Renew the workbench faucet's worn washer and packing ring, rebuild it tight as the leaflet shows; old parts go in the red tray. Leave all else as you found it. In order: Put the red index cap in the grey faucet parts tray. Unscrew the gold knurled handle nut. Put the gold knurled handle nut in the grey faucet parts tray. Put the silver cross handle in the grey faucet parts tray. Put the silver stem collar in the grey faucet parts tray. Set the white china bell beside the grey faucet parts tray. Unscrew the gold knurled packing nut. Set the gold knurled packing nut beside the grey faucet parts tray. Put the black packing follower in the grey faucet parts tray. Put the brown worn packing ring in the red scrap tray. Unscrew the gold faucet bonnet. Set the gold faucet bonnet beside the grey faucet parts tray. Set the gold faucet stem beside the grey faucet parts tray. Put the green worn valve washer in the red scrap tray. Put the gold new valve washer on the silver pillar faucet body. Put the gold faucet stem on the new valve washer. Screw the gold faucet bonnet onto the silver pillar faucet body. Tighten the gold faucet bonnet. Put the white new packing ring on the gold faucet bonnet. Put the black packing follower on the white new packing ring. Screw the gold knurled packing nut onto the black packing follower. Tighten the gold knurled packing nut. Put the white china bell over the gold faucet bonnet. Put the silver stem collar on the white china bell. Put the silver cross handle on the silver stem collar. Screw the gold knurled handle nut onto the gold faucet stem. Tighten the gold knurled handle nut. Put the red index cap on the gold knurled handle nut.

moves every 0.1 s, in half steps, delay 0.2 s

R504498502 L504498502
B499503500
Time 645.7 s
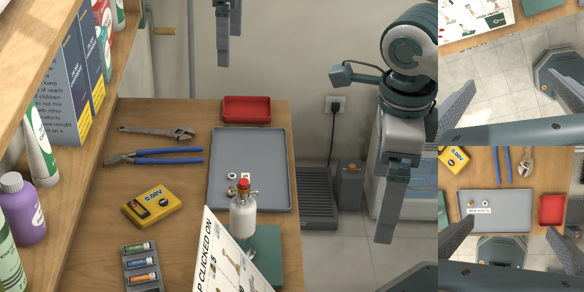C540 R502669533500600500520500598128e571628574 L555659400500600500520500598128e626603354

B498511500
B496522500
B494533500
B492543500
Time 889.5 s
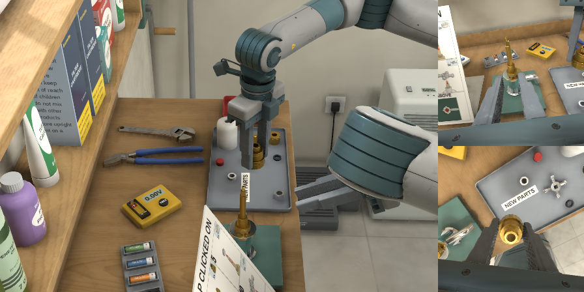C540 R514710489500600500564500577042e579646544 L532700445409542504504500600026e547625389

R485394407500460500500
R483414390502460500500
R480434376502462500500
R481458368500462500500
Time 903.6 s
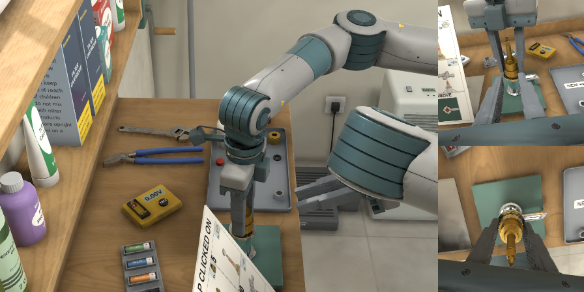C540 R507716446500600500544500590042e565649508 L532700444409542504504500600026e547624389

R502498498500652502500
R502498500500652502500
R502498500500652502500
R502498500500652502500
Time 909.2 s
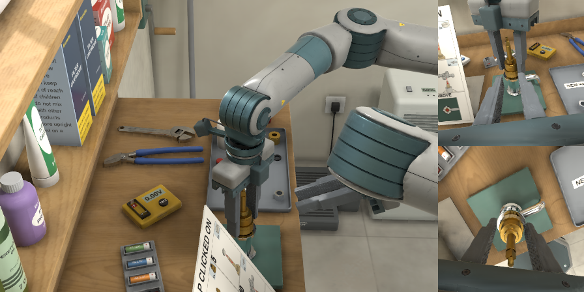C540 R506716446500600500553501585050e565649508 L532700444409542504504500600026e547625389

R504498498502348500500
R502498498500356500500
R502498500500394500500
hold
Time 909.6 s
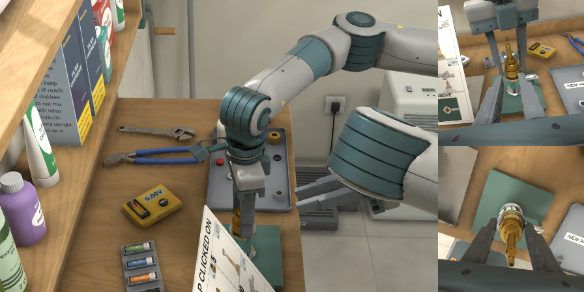C540 R507717446500600500472500596050e565650508 L532700444409542504504500600026e547625389

R502498500500474500500
R502498500500492500460
R502498500500498500460
R504498500500500500460
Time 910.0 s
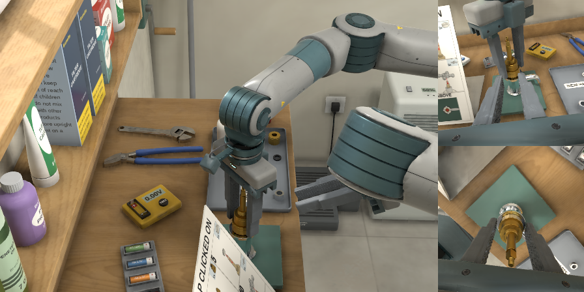C540 R506717446500600500440500580050e565651508 L532700444409542504504500600026e547625389

R504498500500500500490
R504498500500508500490
R504498500500546500490
R504498500500590500500
R504498500500626500500
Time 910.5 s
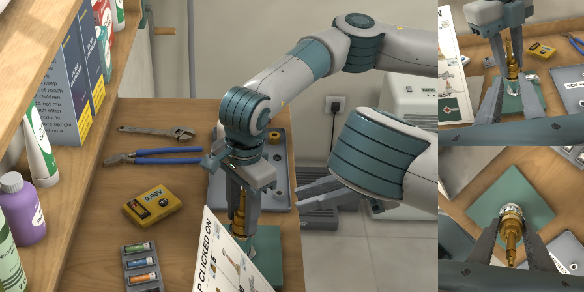C540 R506717446500600500442500581042e565651508 L532700444409542504504500600026e547625389

R504498500500642500500
R504498500500650500500e499488492
R504498500500652500500
R504498498500652500500
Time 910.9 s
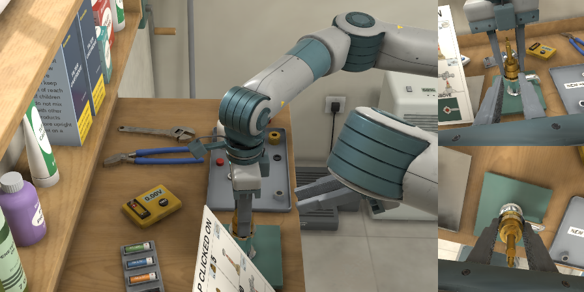C540 R506717446500600500503500600042e565651508 L532700444409542504504500600026e547625389

R504498498500652500500
R502498498500652500500
R502500498500652500500
R502500498500652500500
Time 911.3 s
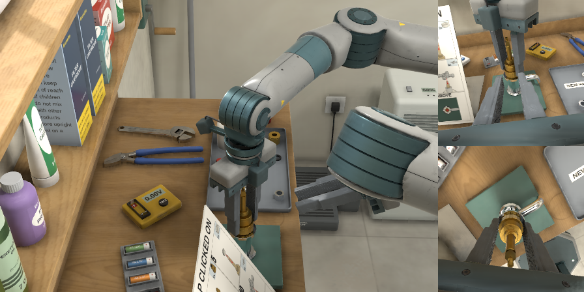C540 R506717446500600500576500564042e565648508 L532700444409542504504500600026e547624389

R502498498500652500500
R502498498500654500500
R502498498500654500500
R502500498500652500500
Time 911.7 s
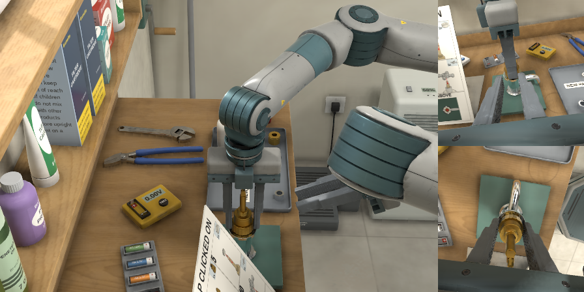C540 R507717446500600500599500486042e565647508 L532700445409542504504500600026e547625389

R502500498500652500500
R502500498500652500500
R502500498500652500500e501484490
R502500498500652500500
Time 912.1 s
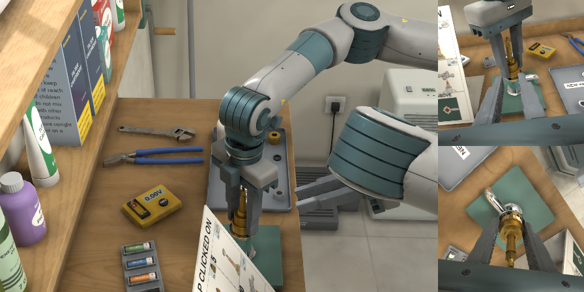C540 R507717446500600500556500417042e566645507 L532700444409542504504500600026e547625389

R500500498500652500500
R500500500500652500500
R500500500502652500500
R502500500502652500500
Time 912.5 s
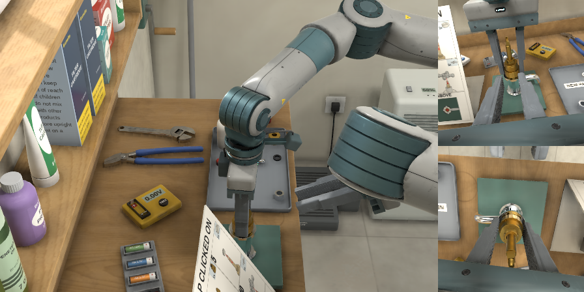C540 R507717446500600500476500403042e566642507 L532700444409542504504500600026e547625389

R502500500502652500500
R502500500502652500500
R502500500502654500500
R502500500502654500500
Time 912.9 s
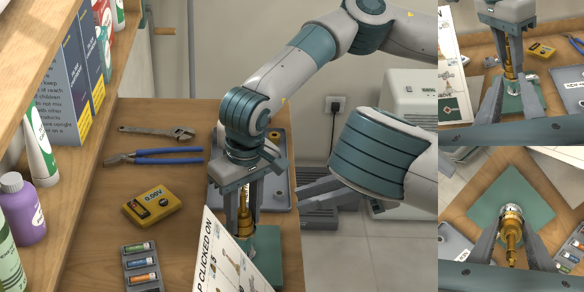C540 R507717446500600500412500452042e567639506 L532700444409542504504500600026e547625389

R502500500500646500500
R502500500500606500500
hold
R502498500500526500500
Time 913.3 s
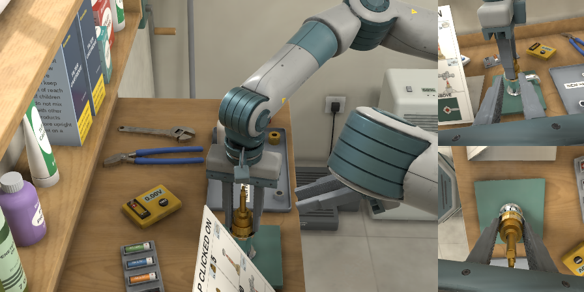C540 R506717446500600500405500532042e567636505 L532700444409542504504500600026e547625389

hold
hold
hold
R502498500500500500510
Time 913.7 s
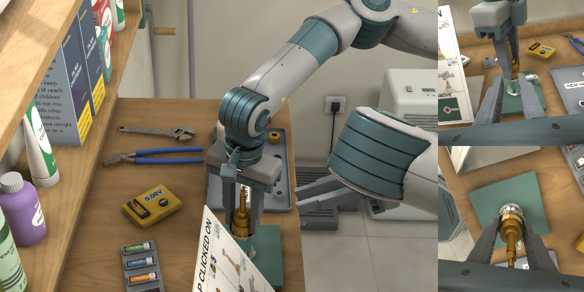C540 R506717446500600500412500548042e567635504 L532700444409542504504500600026e547625389

R502498500500500500508
hold
hold
R504498500500492500500
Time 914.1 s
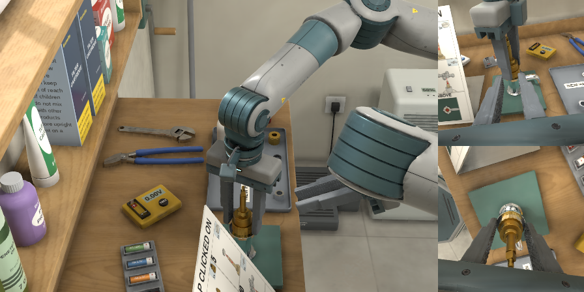C540 R506717446500600500412500548050e567635504 L532700444409542504504500600026e547625389

R504498500500456500500
R504498500500414500500
R502498500500382500500
R502498500500366500500
R502498500500360500500
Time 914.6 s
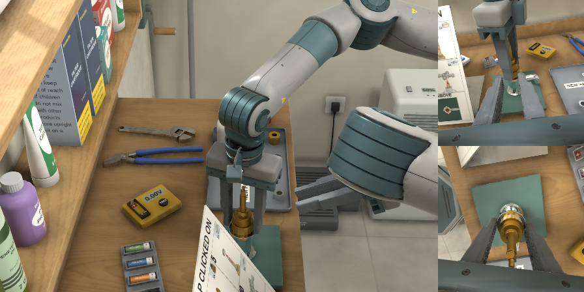C540 R507717446500600500405500530050e567636504 L532700444409542504504500600026e547625389

R502500500500358500500
R502500500500358500500
R502498500500358500500
R502498500500356500500
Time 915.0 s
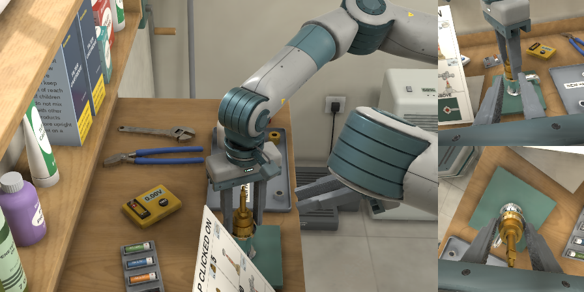C540 R507717446500600500410500457050e566639506 L532700444409542504504500600026e547625389

R502498500500356500500
R502498500500356500500e498514500
R502498500500364500500
R504498500500400500500
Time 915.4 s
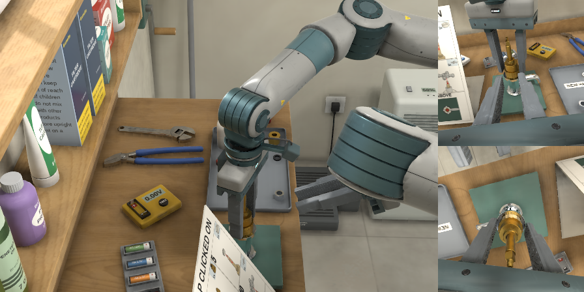C540 R506717446500600500466500406050e566642506 L532700444409542504504500600026e547625389

hold
R502498500
R502498500500492500460
R502498500500498500460
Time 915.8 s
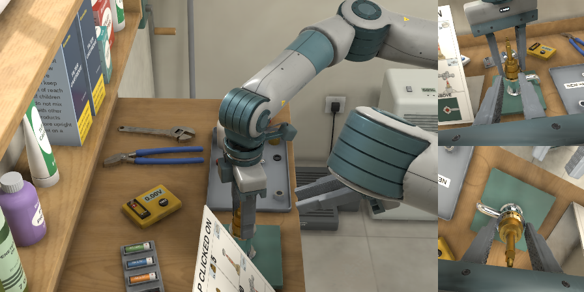C540 R507717446500600501526501403050e566643507 L532700444409542504504500600026e547624389

R502498500500500500460
R502498500498500500490
R502498500498508500490
R502498500500542500490
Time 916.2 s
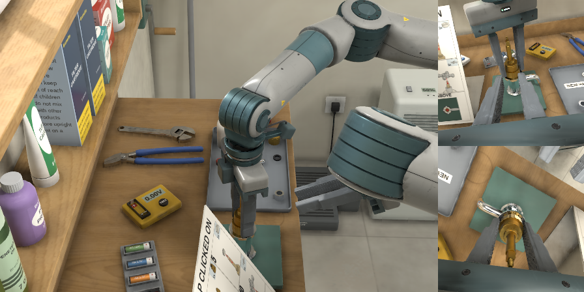C540 R507717446500600501529501404042e566644507 L532700444409542504504500600026e547624389

R502498500500584500500
R502498500500616502500
R502498498500632502500
R502498500500638502500
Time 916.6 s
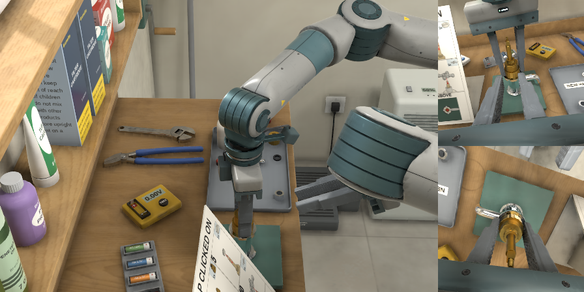C540 R507717446500600500503500400042e566643507 L532700444409542504504500600026e547624389

R502498500500640502500
R502498500500640502500
R502498498500636502500
R502498498500612500500
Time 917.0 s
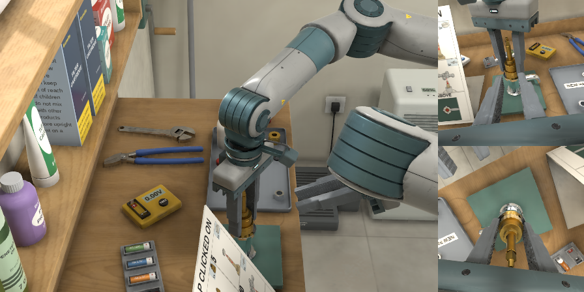C540 R507717446500600500434500425042e566641506 L532700444409542504504500600026e547625389

R502498498500586500500
R502498498500564500500
R502498500500554502500
R502498500500552502500
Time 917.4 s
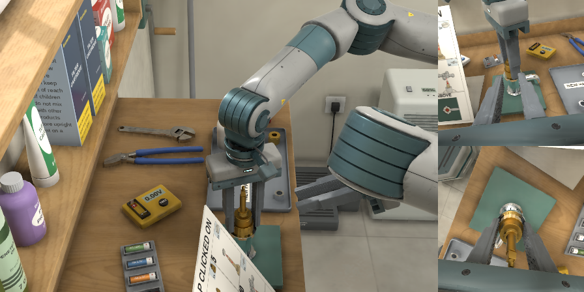C540 R507717446500600500403500476042e567639505 L532700444409542504504500600026e547625389

R502498500500550502500e499494492
R502498500500552500500
R502498500500550500500
R502498500500550500500
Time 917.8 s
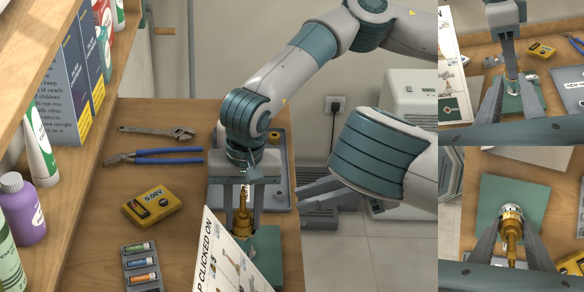C540 R506717446499600500400499503041e567637505 L532700444409542504504500600026e547625389

R502498498500550500500
R502498498500552500500
R502498498500550500500
R502498500500538500500
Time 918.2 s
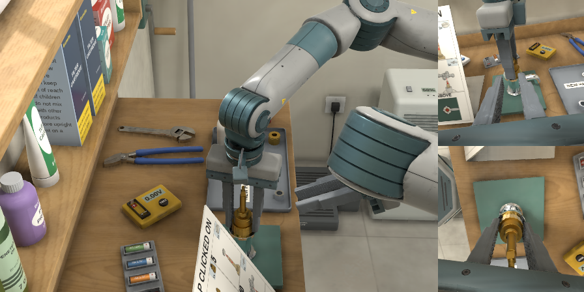C540 R507717446500600500404500529041e567636504 L532700444409542504504500600026e547625389

hold
hold
hold
hold
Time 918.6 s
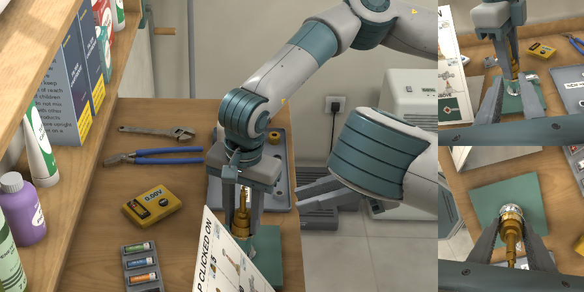C540 R506717446500600500411500545042e567635504 L532700444409542504504500600026e547625389

hold
R502498500500504500510
hold
hold
hold
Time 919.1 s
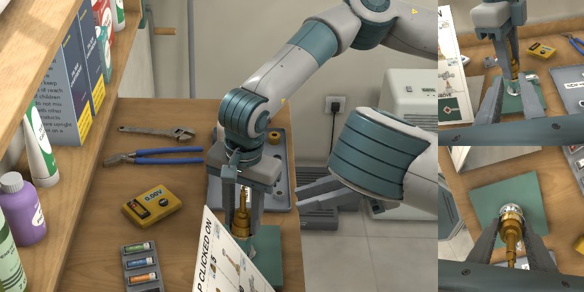C540 R506717446500600500411500546053e567635504 L532700444409542504504500600026e547624389

R504484500500486500500
R504458500500458500500
R504426500500424500500
R502400500500394500500
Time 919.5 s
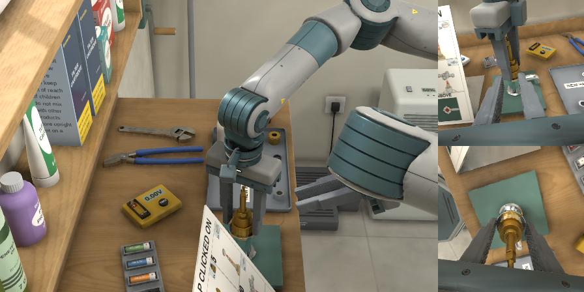C540 R506717446500600500411500546052e567635504 L532700444409542504504500600026e547625389

R502384500500372500500
R502378500500360500500
R504384506500356500500
R502404520500354500500
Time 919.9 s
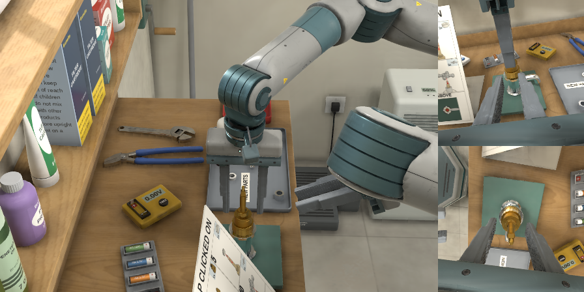C540 R506704446500600500400500498052e569631504 L532700444409542504504500600026e547625389

R501426540500354500500
R499458564500354500500
R497482582500354500480
R496504594500354498500
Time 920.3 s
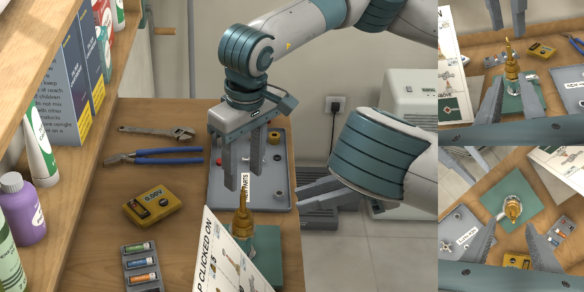C540 R506687448500600500432500427052e570626505 L532700444409542504504500600026e547625389

R496516596500352498500
R496528594500352500500
R497534592500354500500e509536565
R497540588500356500500
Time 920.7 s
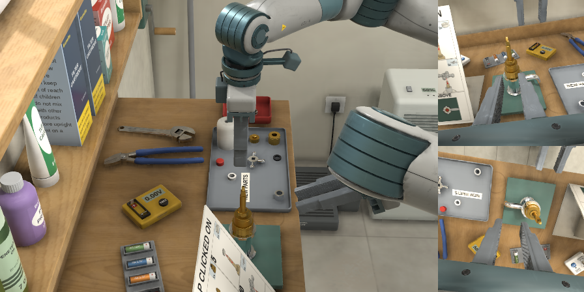C540 R505686462500600500505500400032e571629515 L532700444409542504504500600026e547625389

R497544586500358500500
R497550582500358500500
R496552578500360500500
R496556574500360500500
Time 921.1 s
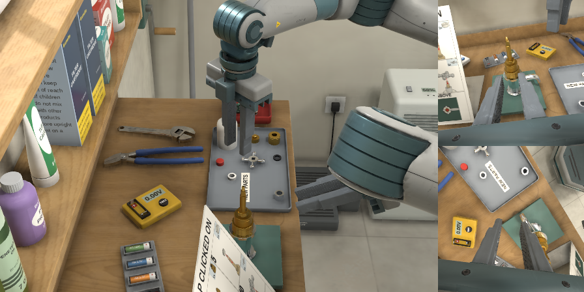C540 R505693476500600500575500434032e573635526 L532700444409542504504500600026e547625389

R496560572502360500500
R498564570502360500500
R499568564502360500500
R499570562500360500500
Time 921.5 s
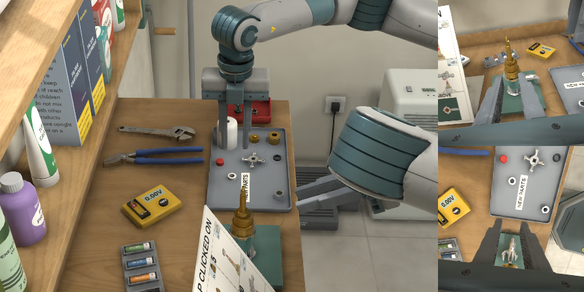C540 R503702489500600500600500505032e575643535 L532700445409542504504500600026e547625389

R500576554500358500500
R498580552500358500500
R499588542500370500500e507550519
R499592536502390500500
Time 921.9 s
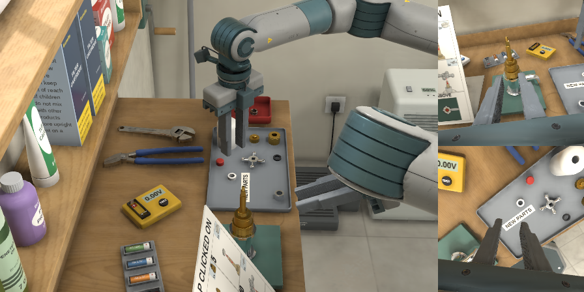C540 R503713499500600500568500573032e577651542 L532700445409542504504500600026e547625389

R500584522502426500500
R501572514
R502546506
hold
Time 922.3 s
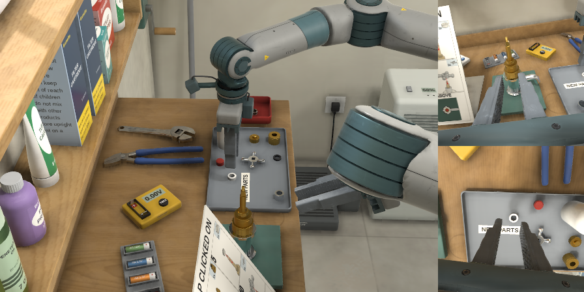C540 R502727505500600500512500599032e578658545 L532700445409542504504500600026e547624389

hold
hold
R502500498
hold
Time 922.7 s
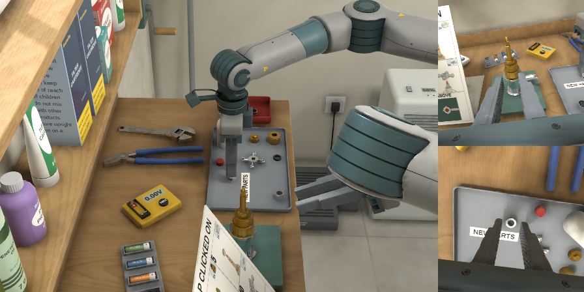C540 R502733506500600500505500600032e578661545 L532700445409542504504500600026e547624389

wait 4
R500498496
hold
hold
hold
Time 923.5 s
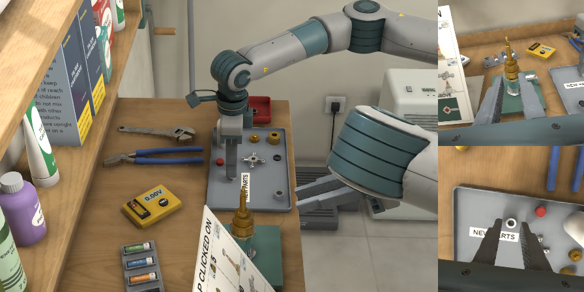C540 R502734506500600500505500600032e578661545 L532700445409542504504500600026e547624389

R502508500
R504518500
R504526500
R502528500
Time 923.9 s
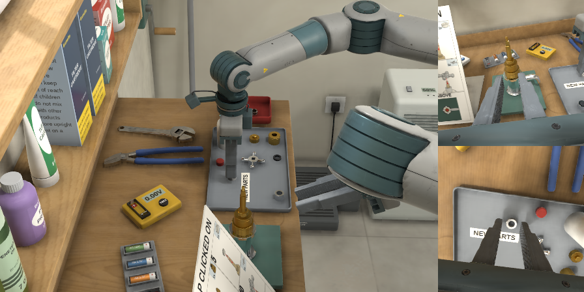C540 R502734506500600500505500600032e578662545 L532700445409542504504500600026e547624389

R502522498
R502514498
hold
R502502498
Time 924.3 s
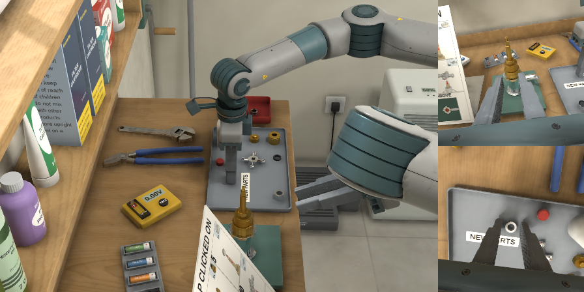C540 R502739506500600500505500600032e578664545 L532700445409542504504500600026e547624389

hold
R502500498500500500468
hold
R502498498
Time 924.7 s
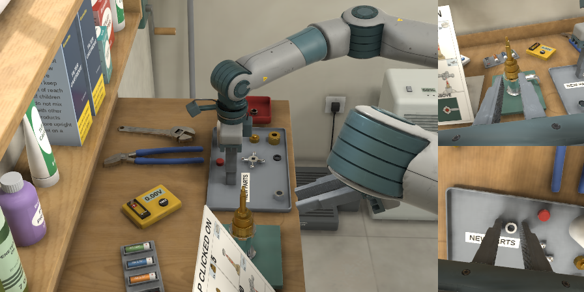C540 R502740506500600500505500600032e578665545 L532700445409542504504500600026e547624389

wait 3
R502472498
R502442496
R503404490
R503378482
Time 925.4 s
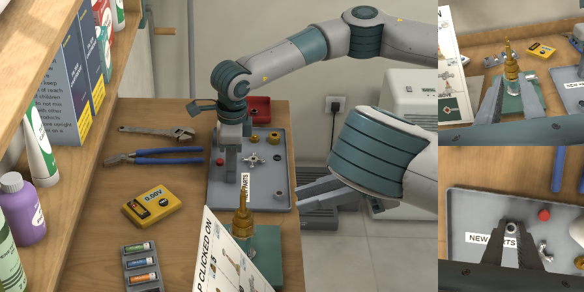C540 R502739506500600500505500600019e578664545 L532700445409542504504500600026e547624389

R505364466
R506360450
R508366430
R509374414
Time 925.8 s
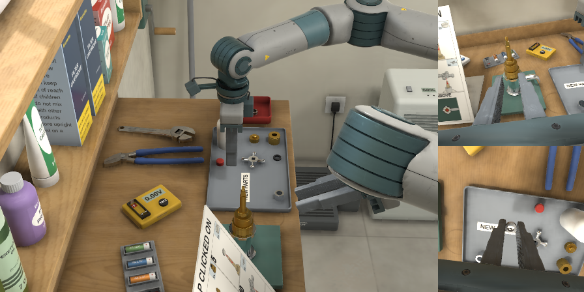C540 R502722504500600500505500600019e578656544 L532700445409542504504500600026e547624389

R510386400
R511398387
R510412374
R511426366
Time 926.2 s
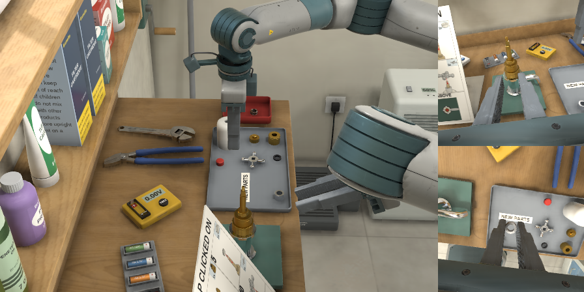C540 R503702492500600500505500600019e575645537 L532700445409542504504500600026e547624389

R511440360
R512452356
R513472359
R513490367
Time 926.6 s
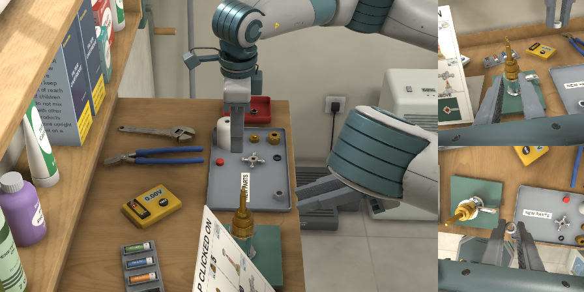C540 R504690472500600501505499600019e571637522 L532700444409542504504500600026e547624389

R510510396
R508522428e492506449
R505522462e494508471
hold
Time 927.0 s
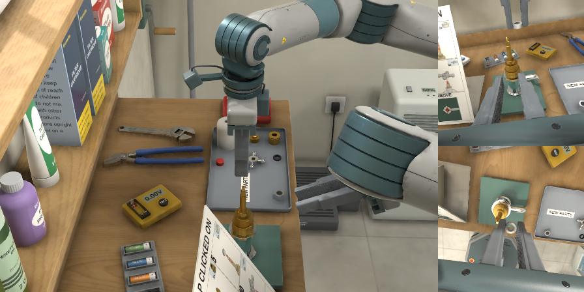C540 R506687451500600501505499600019e568635507 L532700444409542504504500600026e547624389

hold
R504500498
hold
hold
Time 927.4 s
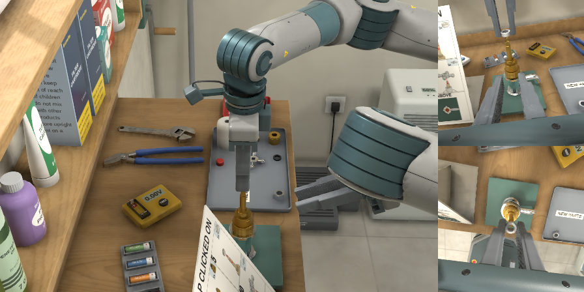C540 R506690446500600500505500600019e567636504 L532700444409542504504500600026e547625389

hold
hold
R504498502
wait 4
R502500502
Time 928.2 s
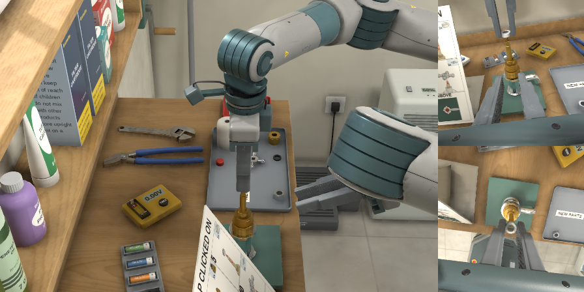C540 R506690446500600500505500600019e567636504 L532700444409542504504500600026e547624389

R502502502
R502506502
R502508500
R502512500
R504512500
R504514500
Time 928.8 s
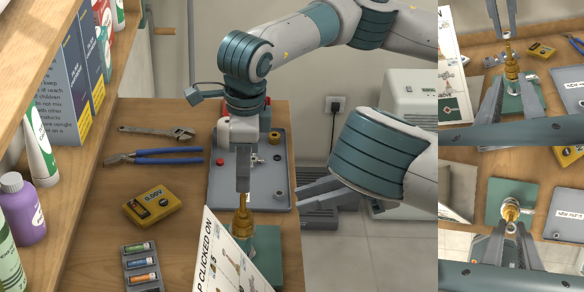C540 R506691446500600500505500600019e567636504 L532700444409542504504500600026e547625389

R504514500
R502514500
R502514500
R502514498
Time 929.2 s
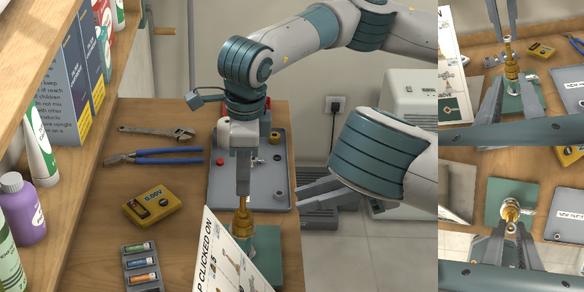C540 R506693446500600500505500600019e567638505 L532700444409542504504500600026e547625389

R502514500
R502514500
R504512500
R504512500
